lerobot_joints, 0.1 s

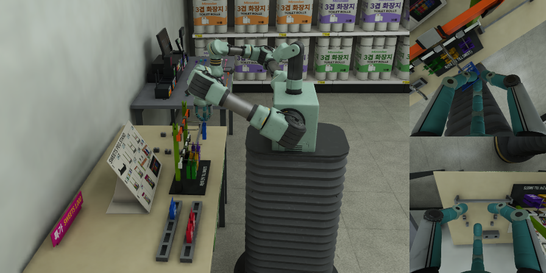R joints 136 73 -122 96 146 -120 -2, 423 -479 314, 4 5 -100, 44 90 6, 44, tips 0 -30 147, 26 15 147, -26 15 146. L joints 117 -1 -102 89 -84 78 -24, 428 -149 298, 1 -22 -97, 6 -97 23, 6, tips 0 16 147, 8 -5 147, -7 -4 147. Torso joints 345. Base. Camera 118 1583 1052, 16 -89 -44, -99 -16 -3
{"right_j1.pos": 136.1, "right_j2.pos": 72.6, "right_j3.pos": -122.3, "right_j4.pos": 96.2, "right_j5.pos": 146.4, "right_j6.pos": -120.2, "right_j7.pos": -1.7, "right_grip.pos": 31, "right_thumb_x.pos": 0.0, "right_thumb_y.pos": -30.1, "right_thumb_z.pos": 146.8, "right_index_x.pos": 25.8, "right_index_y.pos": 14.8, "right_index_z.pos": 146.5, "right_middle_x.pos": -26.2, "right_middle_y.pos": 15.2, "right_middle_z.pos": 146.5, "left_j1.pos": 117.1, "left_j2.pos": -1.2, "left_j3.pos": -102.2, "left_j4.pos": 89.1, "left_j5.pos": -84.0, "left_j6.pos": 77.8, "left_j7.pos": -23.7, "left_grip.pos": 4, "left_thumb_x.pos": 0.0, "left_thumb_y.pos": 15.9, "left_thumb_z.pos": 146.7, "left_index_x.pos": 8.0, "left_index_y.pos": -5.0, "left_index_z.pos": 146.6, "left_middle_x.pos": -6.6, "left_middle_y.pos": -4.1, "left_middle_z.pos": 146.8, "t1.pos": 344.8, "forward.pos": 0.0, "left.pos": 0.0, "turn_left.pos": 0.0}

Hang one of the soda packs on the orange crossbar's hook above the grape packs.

{"right_j1.pos": 136.1, "right_j2.pos": 72.6, "right_j3.pos": -122.3, "right_j4.pos": 96.2, "right_j5.pos": 146.4, "right_j6.pos": -120.2, "right_j7.pos": -1.7, "right_grip.pos": 31, "right_thumb_x.pos": 0.0, "right_thumb_y.pos": -30.1, "right_thumb_z.pos": 146.8, "right_index_x.pos": 25.9, "right_index_y.pos": 14.8, "right_index_z.pos": 146.2, "right_middle_x.pos": -26.5, "right_middle_y.pos": 15.5, "right_middle_z.pos": 146.5, "left_j1.pos": 117.0, "left_j2.pos": -1.2, "left_j3.pos": -102.2, "left_j4.pos": 88.8, "left_j5.pos": -83.9, "left_j6.pos": 77.9, "left_j7.pos": -24.6, "left_grip.pos": 0, "left_thumb_x.pos": 0.0, "left_thumb_y.pos": 15.9, "left_thumb_z.pos": 147.0, "left_index_x.pos": 4.3, "left_index_y.pos": -5.0, "left_index_z.pos": 145.0, "left_middle_x.pos": -3.7, "left_middle_y.pos": -3.3, "left_middle_z.pos": 145.7, "t1.pos": 344.7, "forward.pos": 0.0, "left.pos": 0.1, "turn_left.pos": 0.0}
